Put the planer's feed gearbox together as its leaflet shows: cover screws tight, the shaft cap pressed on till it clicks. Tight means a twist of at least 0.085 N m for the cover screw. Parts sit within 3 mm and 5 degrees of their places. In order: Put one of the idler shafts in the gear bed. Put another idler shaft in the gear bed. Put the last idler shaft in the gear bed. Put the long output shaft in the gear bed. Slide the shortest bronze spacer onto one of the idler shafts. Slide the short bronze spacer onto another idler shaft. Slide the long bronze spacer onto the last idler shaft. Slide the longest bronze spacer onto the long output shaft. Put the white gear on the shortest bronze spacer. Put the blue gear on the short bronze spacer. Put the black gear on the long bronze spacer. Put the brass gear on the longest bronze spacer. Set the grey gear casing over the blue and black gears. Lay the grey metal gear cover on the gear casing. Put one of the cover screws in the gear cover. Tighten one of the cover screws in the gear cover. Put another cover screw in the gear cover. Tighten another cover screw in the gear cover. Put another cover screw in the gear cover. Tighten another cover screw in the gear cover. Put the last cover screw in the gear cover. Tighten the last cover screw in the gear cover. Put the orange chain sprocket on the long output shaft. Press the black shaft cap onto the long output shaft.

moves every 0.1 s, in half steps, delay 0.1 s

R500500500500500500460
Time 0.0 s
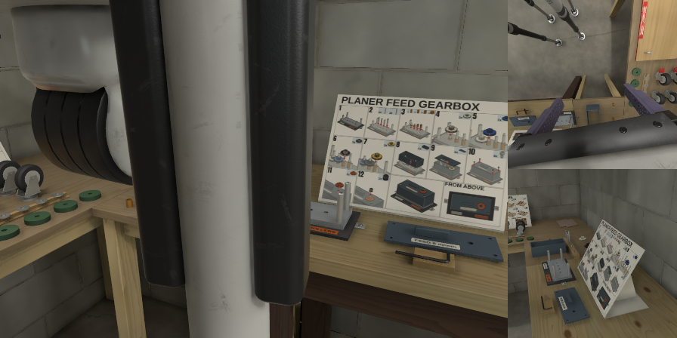C518 R420500398500600500404500527110e501477413

R500496503500500500460
R500492507500498500460
R501498522500492500500
R499510540500488500460
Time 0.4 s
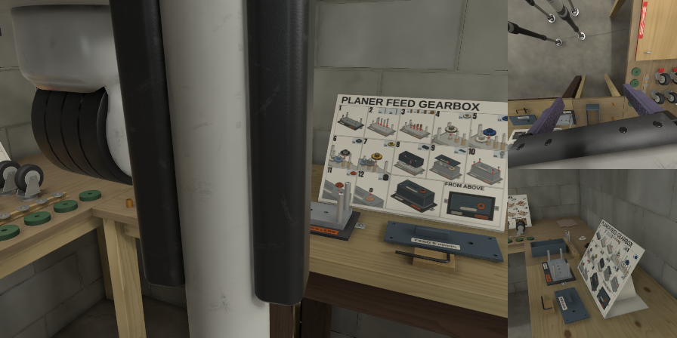C518 R420499399500600500403500525100e501477413

R498526556500484500460
R498540566500480500460e509524509
R497546568500478500461e515520504
R498548570501478502500e512524506
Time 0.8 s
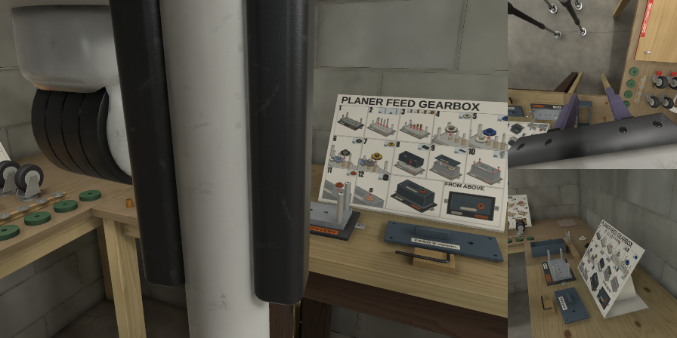C518 R419505412500600500401500513043e501482415

R498550570501478502500e513514501
R498552570502478499500e508518504
R498552570502478499500e500534514
R497552568501478502500e501522509
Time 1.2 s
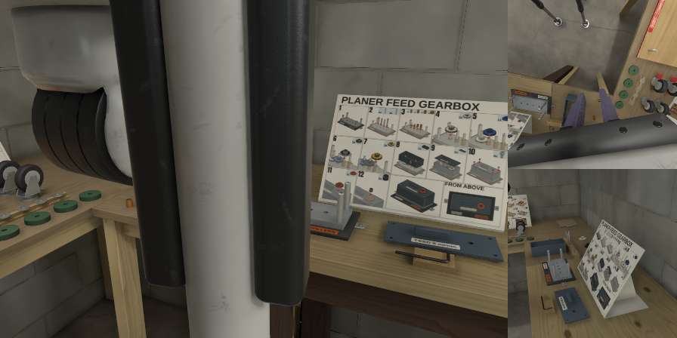C518 R419516427500600500400500496025e503487416

R497552568501478502500e504508502
R500550569500478500500e497516507
R498552570500478500500
R497554568503480500500
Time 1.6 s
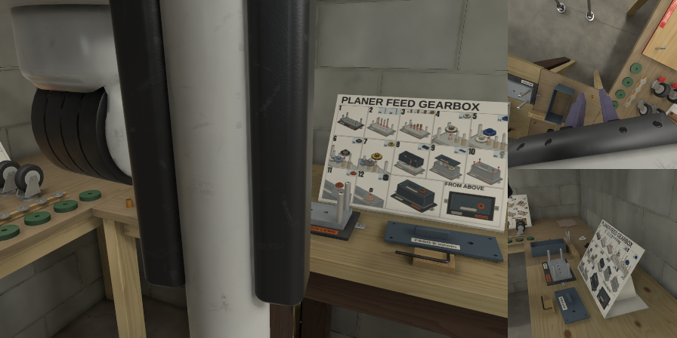C518 R419527442500600499402500479025e503491419

R498556566503480500500
R498556566501480502500
R498562563500480500500e489536513
R497570558502482499500e487534512
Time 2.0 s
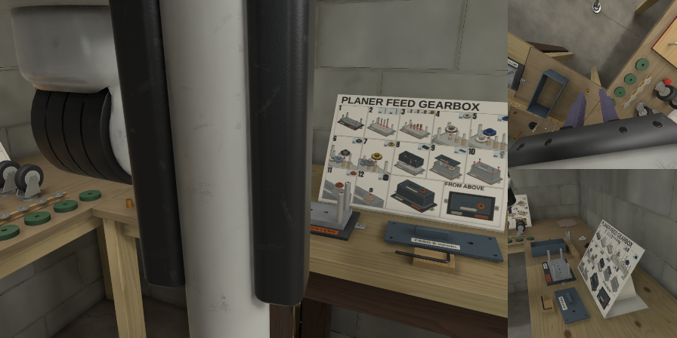C518 R418540456500600499406499465025e500500422

R497578551502484499500e488538511
R498586546501486502500e493546510
R500588534501488502500e496548508
R499584523e495542506
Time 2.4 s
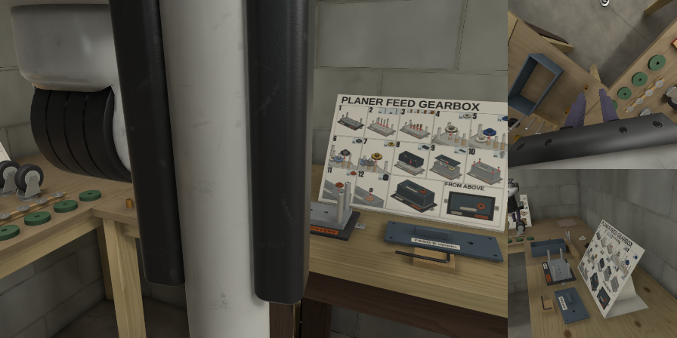C518 R418557467500600499411499454025e497509425

R499568513500496500500e495532503
R499542506
R500520500
hold
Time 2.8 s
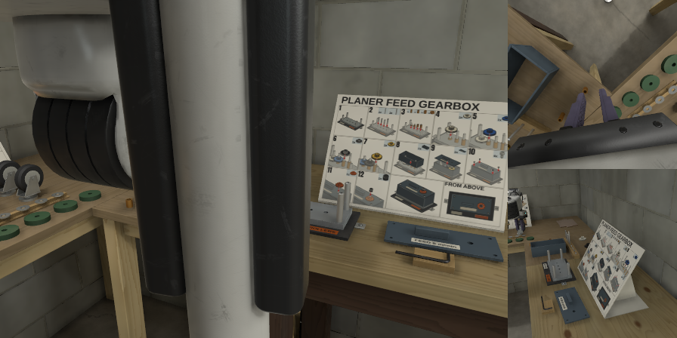C518 R418570469500600499413500451025e497516426

R500502500
R500500500
hold
B503501499
B512505495
B525510490
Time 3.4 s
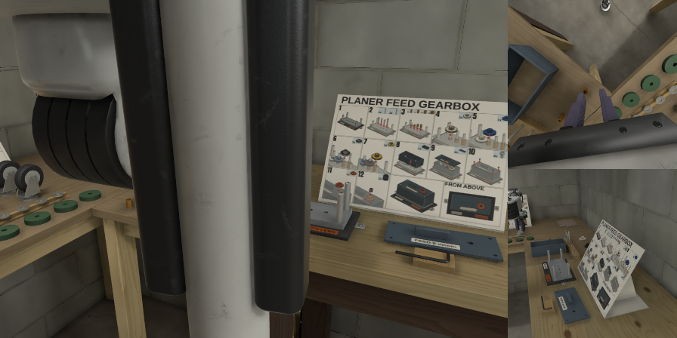C518 R418570470500600499413500451025e497517426

R501506504500500500500 B537514485
B546517482
B553520479
B558522477
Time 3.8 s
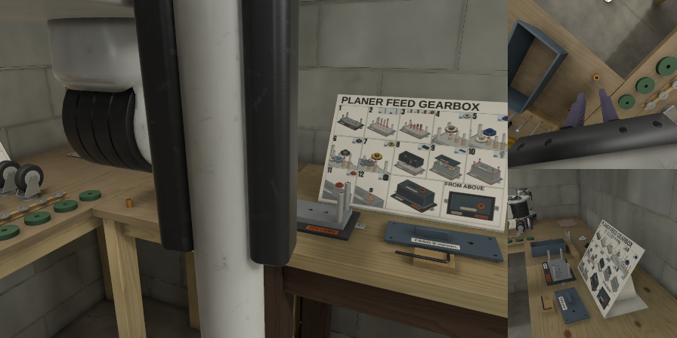C518 R424570486500600500411500455025e501517439

B560522476
B558522476
B554521478
B548518480
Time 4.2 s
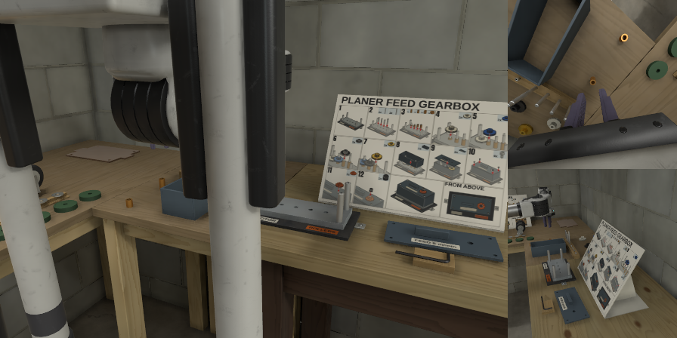C518 R437571515500600500408500461025e510517463

R499498498 B540515484
B530511488
B517507493
hold
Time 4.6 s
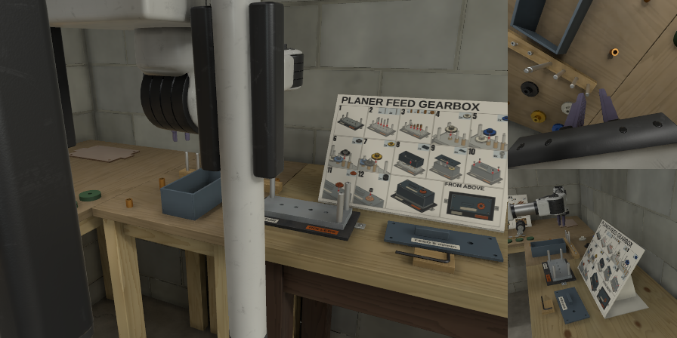C518 R447571535500600499406500466025e518517479

hold
hold
hold
hold
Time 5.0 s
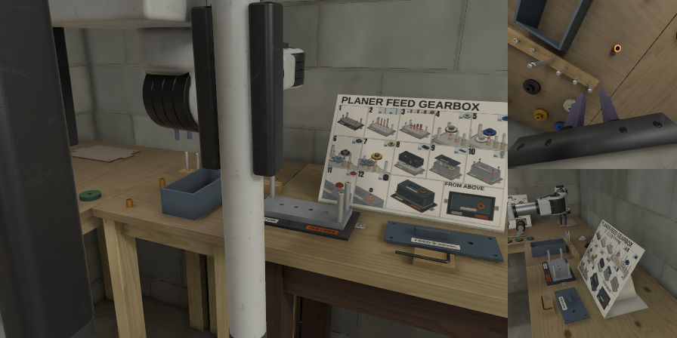C518 R447570536500600500406500467025e518516480

hold
hold
hold
R503510505
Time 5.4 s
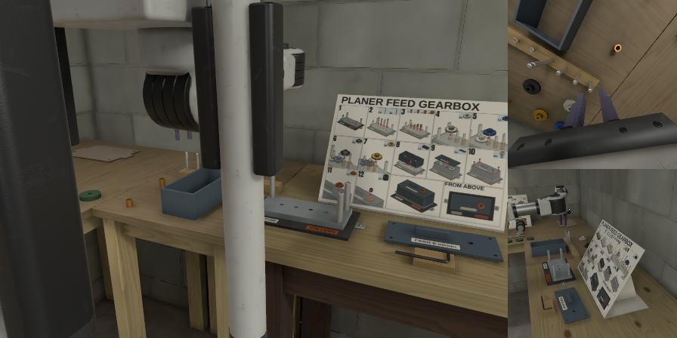C518 R447570536500600500406500467025e518516480

R509520509
R510526510
R510524510
R506514505
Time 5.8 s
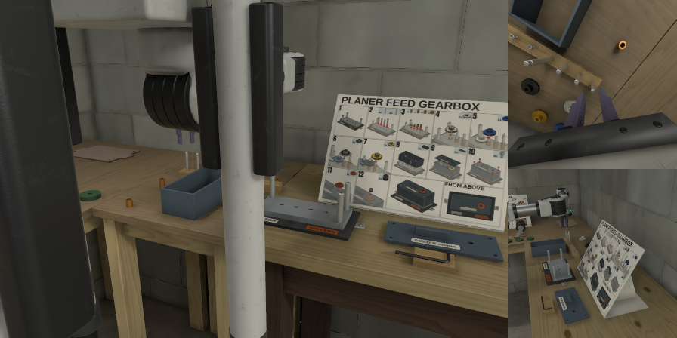C518 R449574538500600500406500467025e518519480

hold
R500500500
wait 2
R497512502
R493526505
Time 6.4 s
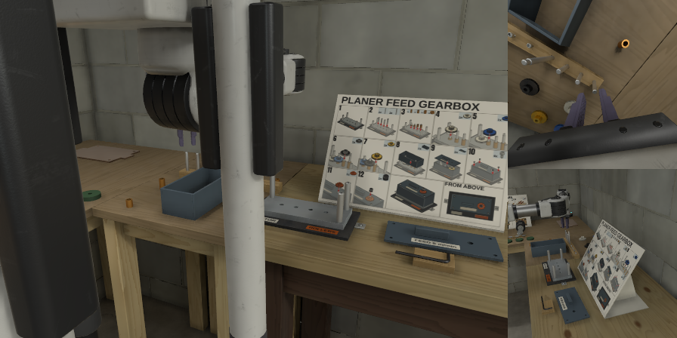C518 R449576538500600500406500467025e519520480

R493538505
R495544503e497516502
R497542500
R500530500
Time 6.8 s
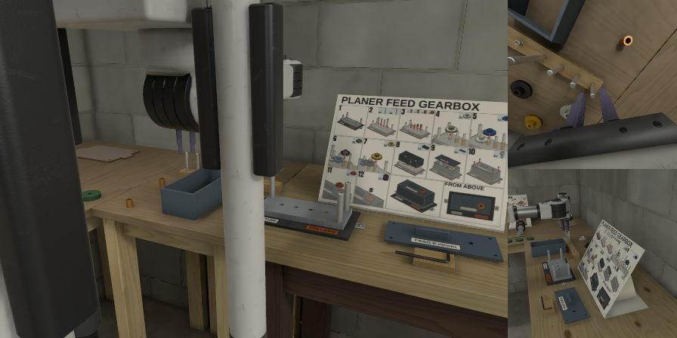C518 R448583539500600500406500467025e517523481

R500514500
R500506500
hold
R500500500502500499474
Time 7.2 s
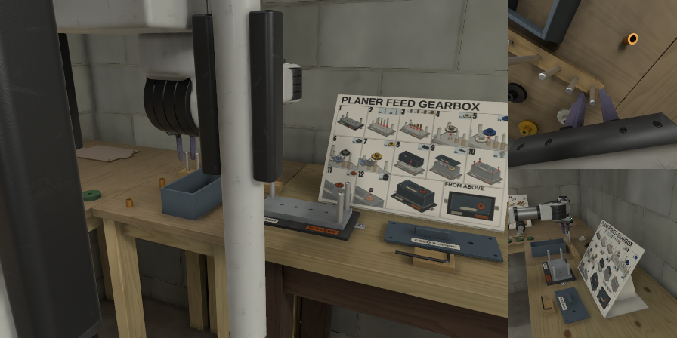C518 R448587539500600500406500467025e517525481

hold
hold
hold
hold
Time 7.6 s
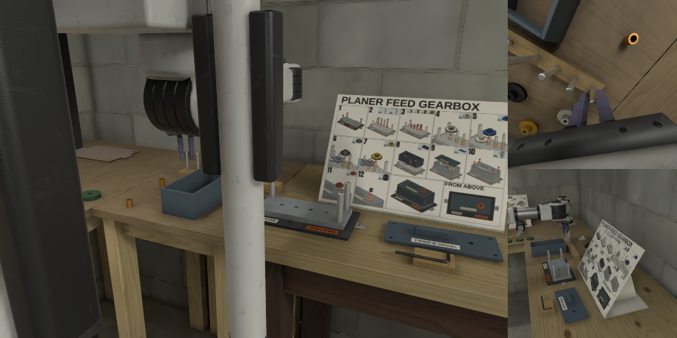C518 R448587539500600500406501467010e517525481

hold
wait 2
R500488500
R500472500
R502448499
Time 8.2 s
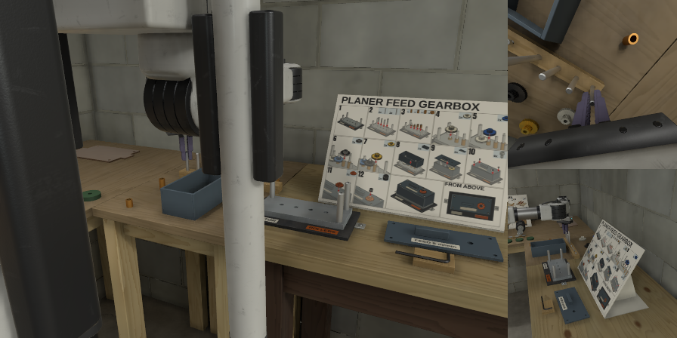C518 R448586539500600500406500467008e517525481

R505430494498502501500
R517418483498506501500e519458489
R531416471500510500500e534452478
R546432457500514500500e550462467
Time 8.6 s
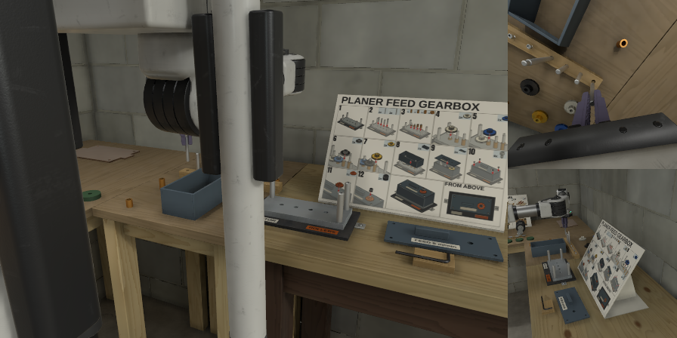C518 R450572537500600500405500469008e519518479

R558454446498518501500e563474455
R563474440498520501500
R565490436499522498500
R565496436497522500500
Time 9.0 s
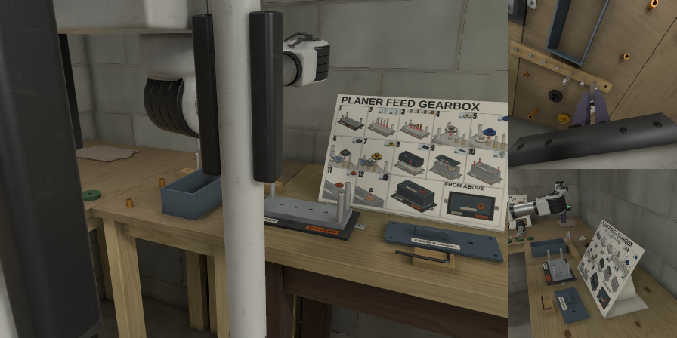C518 R461561527500600501402500481008e532512470

R567498435498522501500
R567500435498522501500e562500431
R567498435499520498500e558492426
R565498436499520498500e552496426
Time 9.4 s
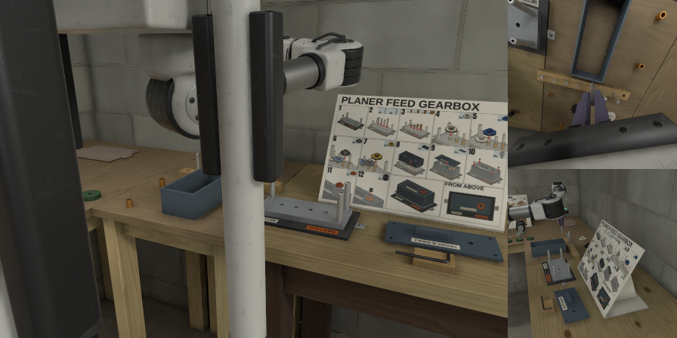C518 R476561513500600501400500497008e546512456

R566498438498522501500e551502420
R568498437498522501500
R568498437498520501500
R565498436499520498500
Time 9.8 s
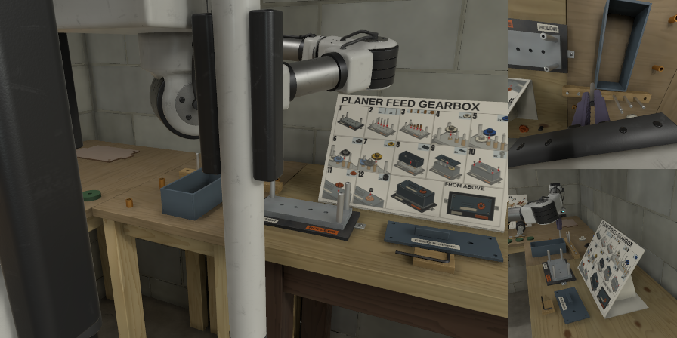C518 R490560499500600501401500513008e557512438

R565498436499522498500e531502406
R563502437500522500500e525502404
R565508439498520501500e521510402
R561526441498520501500e514524406
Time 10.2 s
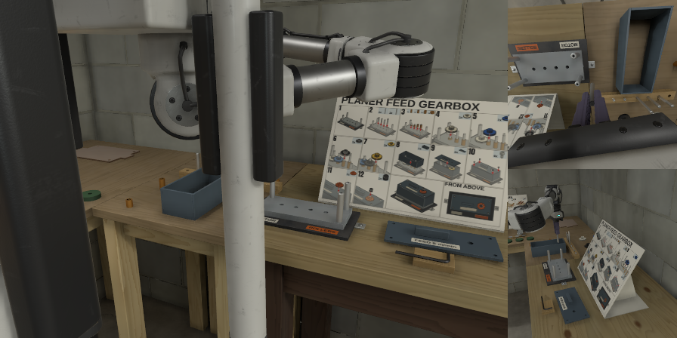C518 R504560485500600501404500529008e564514418

R554544449500518500500e509530413
R539562462500512500500e504534433
R524568475499508498500
R511556487
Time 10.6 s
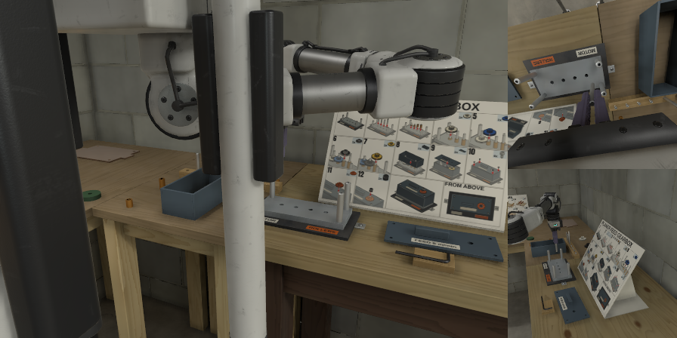C518 R516569474500600501409499540008e567520399

R505534497
R502516499500500500500
R500506500
R500502500
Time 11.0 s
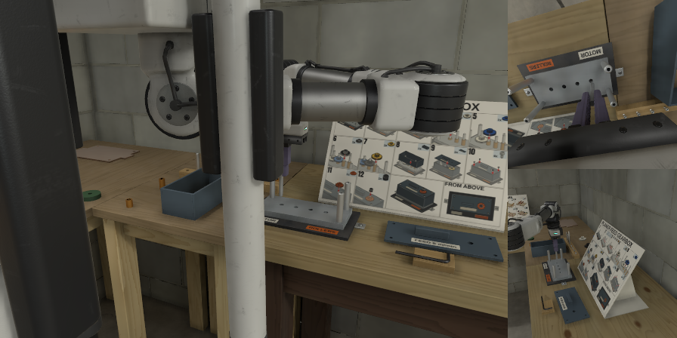C518 R518578472500600500409500542008e567524397

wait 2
R500500500
R500504500
R502506499
R502508499
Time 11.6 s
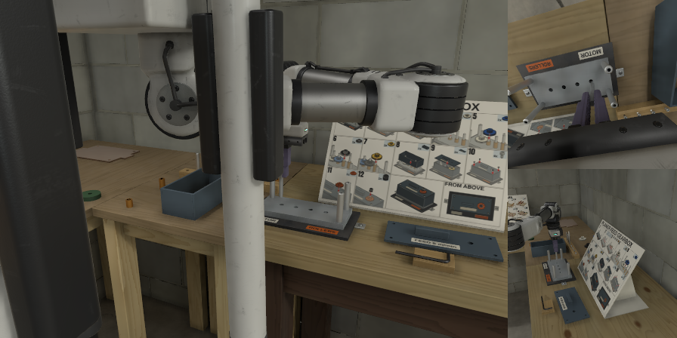C518 R518579472500600500409500542008e567525396

R502510499
R500510497
R500510497
R502510499
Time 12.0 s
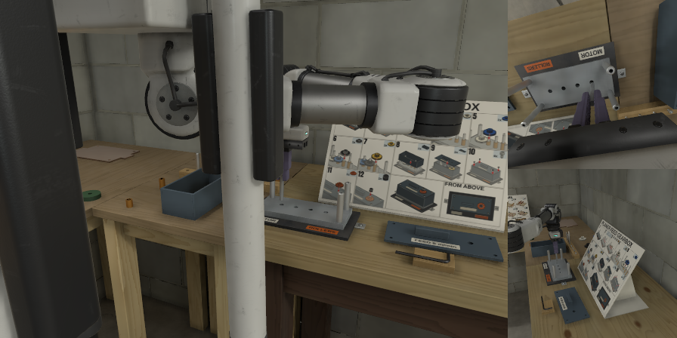C518 R518581472500600500409500542008e567526396

R502510499
R500510500
R500510500
R500512500
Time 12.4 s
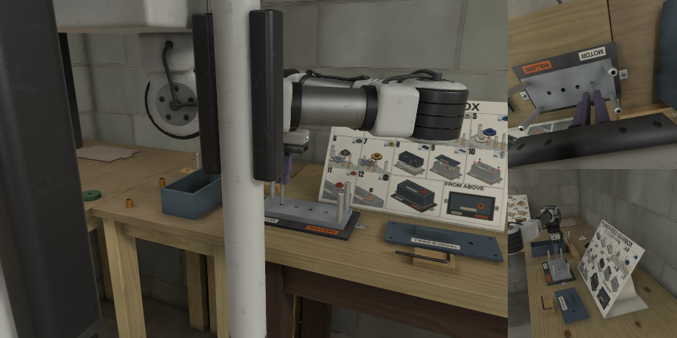C518 R518583472500600500409500542008e566527395

R500512500
R500510500
R500510500
R500510500
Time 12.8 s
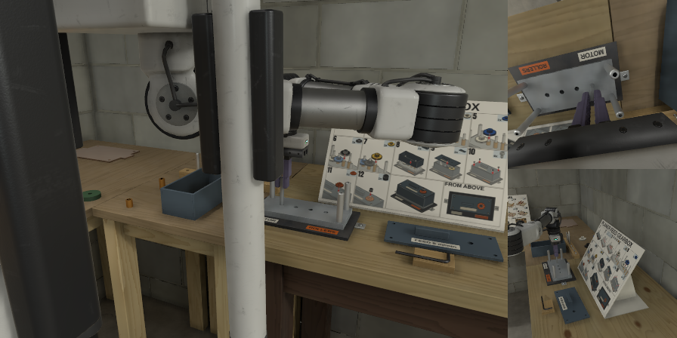C518 R518585472500600500409500542008e566529395

R500508500
R500504500
hold
hold
R500500500
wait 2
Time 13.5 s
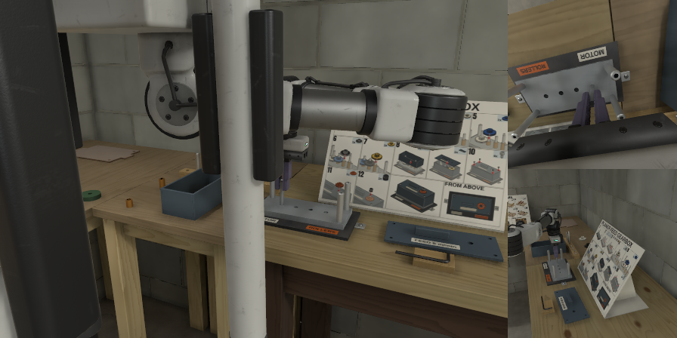C518 R518586472500600500409500542008e566529395

hold
R500500500500500500514
R500500500500500500508
hold
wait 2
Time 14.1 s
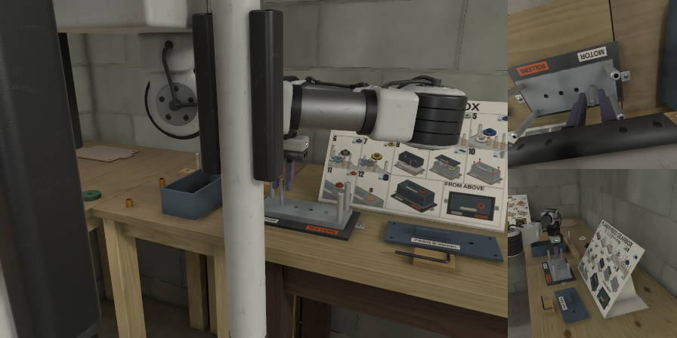C518 R518586472500600500409500542021e566529395

hold
hold
hold
R500490500
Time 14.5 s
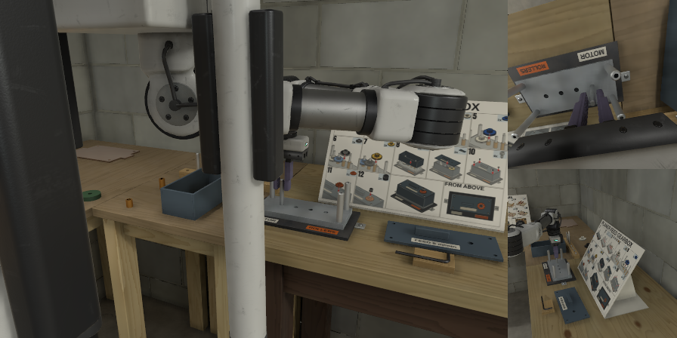C518 R518586472500600500409500542016e566529395

R500478500500500500509
R498456501
R495438506500502500500
R484440516500506500500
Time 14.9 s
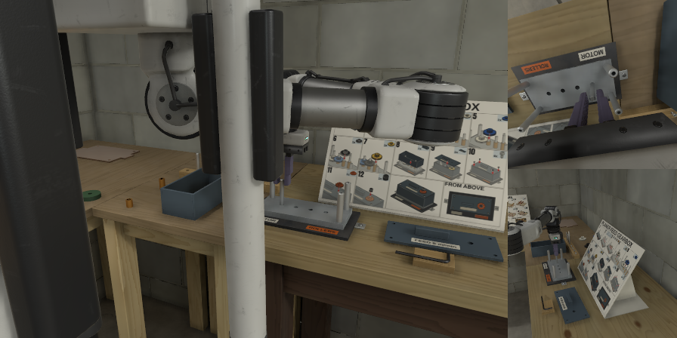C518 R518581472500600500409500542016e566527395

R472454530500512500500
R457474546500518500500e496472577
R446490558500520500500e492476592
R439496563498522501500
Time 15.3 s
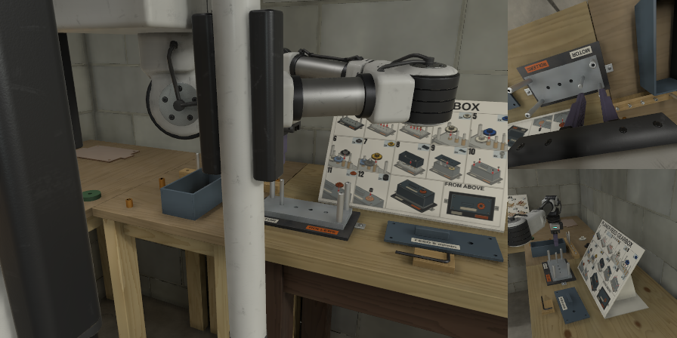C518 R512571478500600500413500550025e566521406

R438498564500522500500
R438498564500522500500
R439496563501524502500
R439496563501524502500e466488583
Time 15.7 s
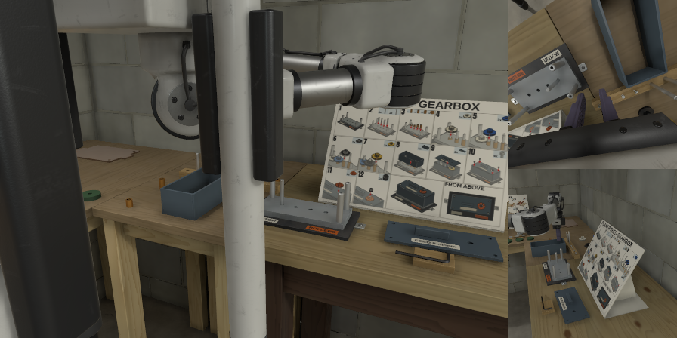C518 R499570492500600500423500563025e562519428

R438496564502522499500e458484586
R438496564502522499500e455486581
R439498563501522502500
R439498563501522502500
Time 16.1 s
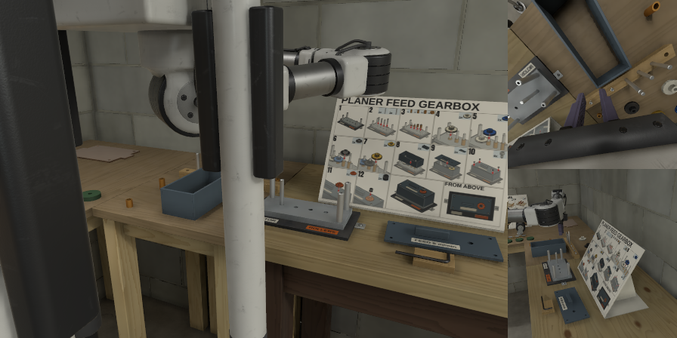C518 R485569506500600500435500576025e553516447

R438496564500524500500
R438496564502524499500e442490566
R438496564502522499500e441488559
R439498563503522500500e438494557
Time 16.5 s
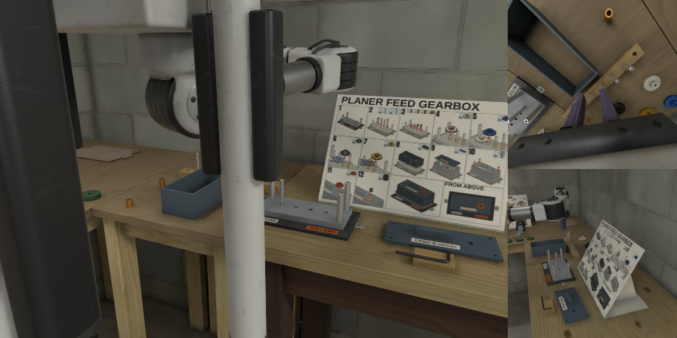C518 R472569520500600500449500586025e541515462

R443502561501520502500e438500551
R454516550500516500500
R467528533500512500500
R483532517503508500500
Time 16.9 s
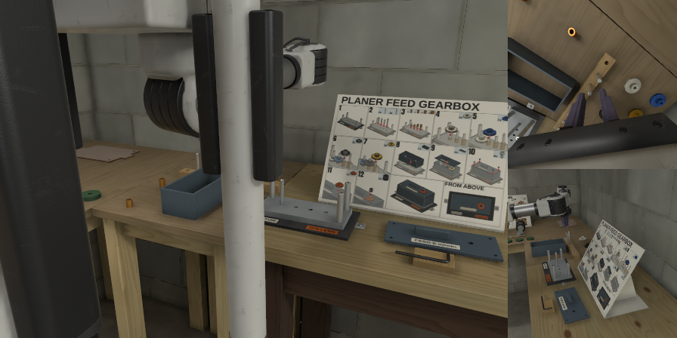C518 R460570532500600500463500593025e528515473

R493526507
R498516501
R500506500
hold
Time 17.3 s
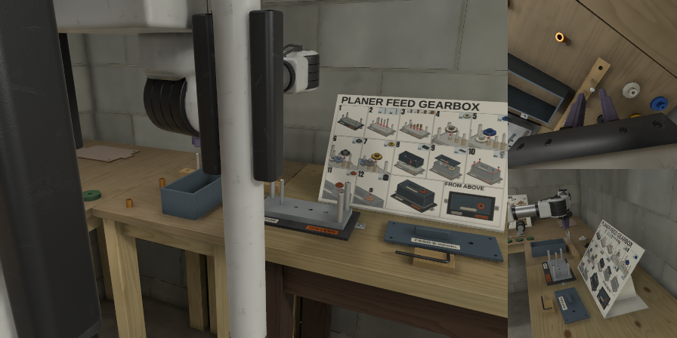C518 R457575535500600501466499594025e526518475

R500500500
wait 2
R501512502
R501526502497500500500
R500540500
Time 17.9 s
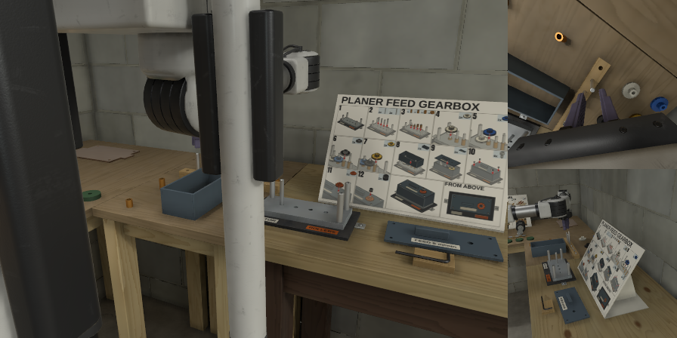C518 R457576535500600501466499594025e526518475

R500546500e500520503
R500540500e501516502
R500530500e500510500
R500518500
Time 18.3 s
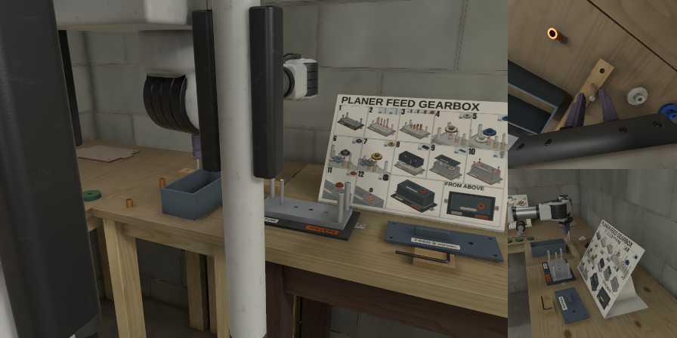C518 R457585535500600500466500594025e525522476

hold
hold
R500500500500500500474
R500500500
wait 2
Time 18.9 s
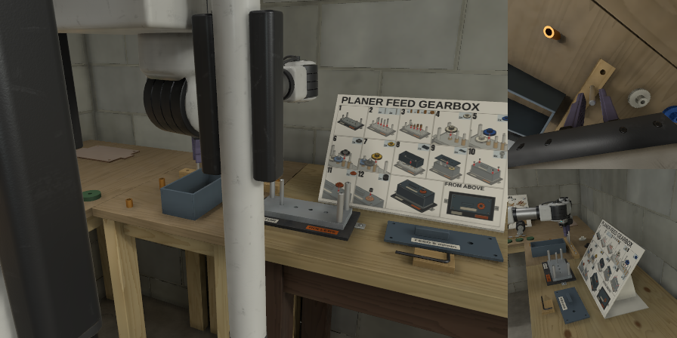C518 R457587535500600500466500594025e525523476

hold
hold
hold
hold
R500486500
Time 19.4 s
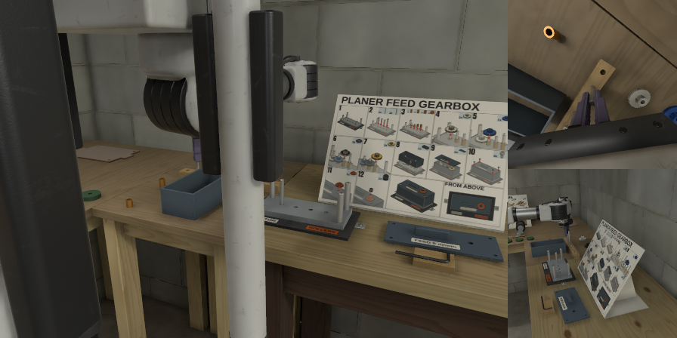C518 R457587535500600500466500594009e525523476

R500470500
R500446500
R503426498
R510412493500496500500e509454491
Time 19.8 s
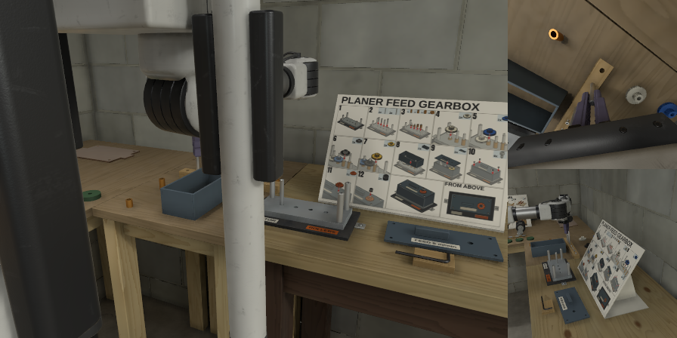C518 R457581535500600500466500594008e526521476

R518410484500494500500e517448483
R529432472500490500500
R539462462500488500500
R551484451498484501500
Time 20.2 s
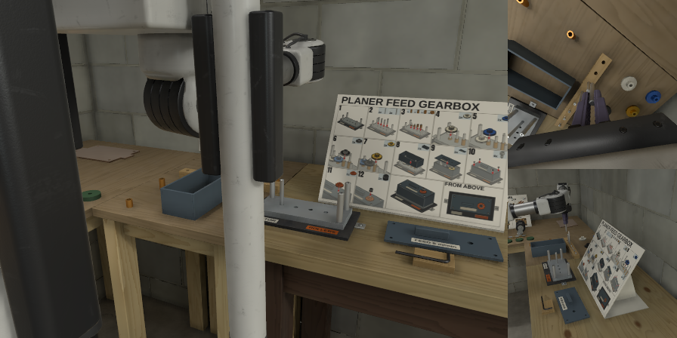C518 R461563531500600500462500592008e529512472

R561494441498480501500
R568498437500478500500e563498437
R568498437499478498500
R567498435499478498500
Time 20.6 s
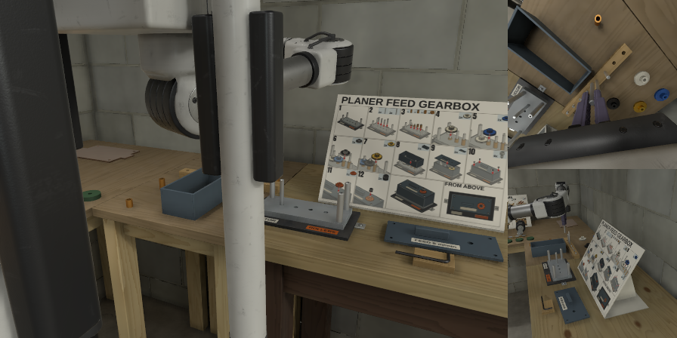C518 R474561519500600501449499586008e542512460

R567500435498478501500
R568498437498478501500
R568498437497478500500e546508420
R567498435499478498500e541504416
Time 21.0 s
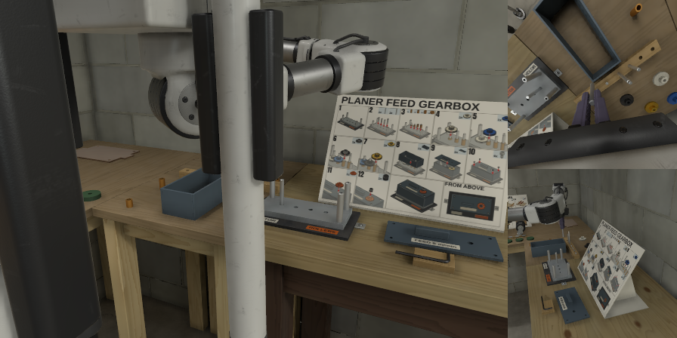C518 R489561506499600500436499576008e555514444

R567498435500478500500e540508408
R568498437500478500500
R568498437499478498500
R568498437499480498500e522508403
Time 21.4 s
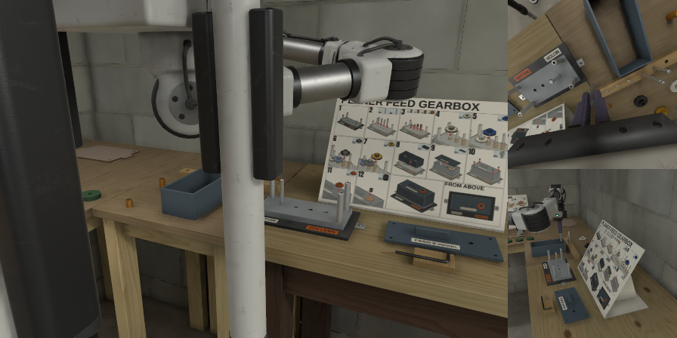C518 R503560491500600501424499565008e563516425

R568498437498480501500e513478395
R565498439498480501500e509482395
R560502443500480500500e502506410
R549522455500484500500e501526426
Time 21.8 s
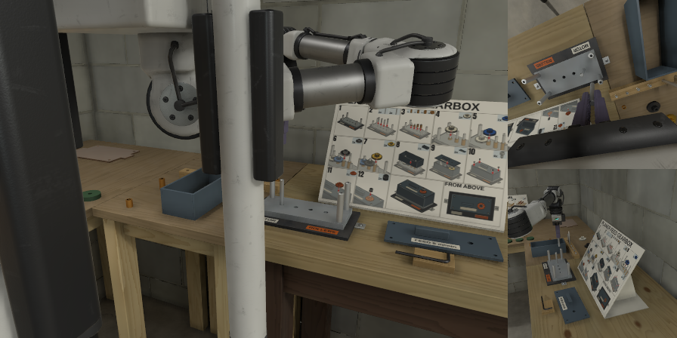C518 R518560478500600500414500552008e566515402

R537544466500488500500e498532442
R524564478499492498500e499538461
R515574487499494498500
R505560494
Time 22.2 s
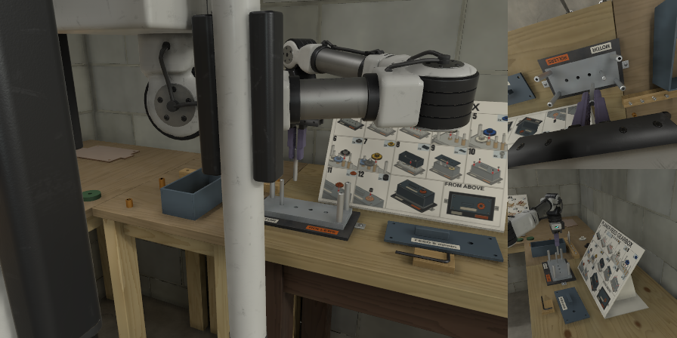C518 R526569470500600500410500543008e566522389

R500538497
R500518500
R500506500
R500502500
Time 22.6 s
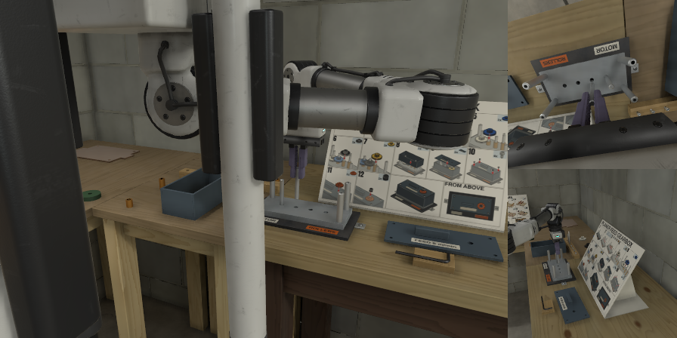C518 R527578469500600500409500542008e566527388

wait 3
R500500500
R499504498
R499508496
R499508496
